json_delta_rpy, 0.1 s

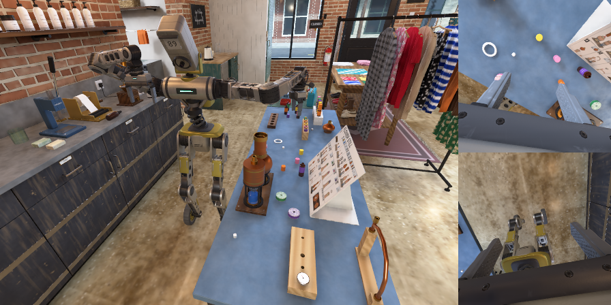R 315 -135 436, 0 0 -100, 0 -100 0, 110. L -22 594 290, 0 3 -100, 94 35 1, 74. Base. Camera 1230 518 751, -83 -22 -51, -23 97 -4

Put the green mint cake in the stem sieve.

{"base": {"forward": 32.2, "left": 0.0, "turn_left": 0.3}}
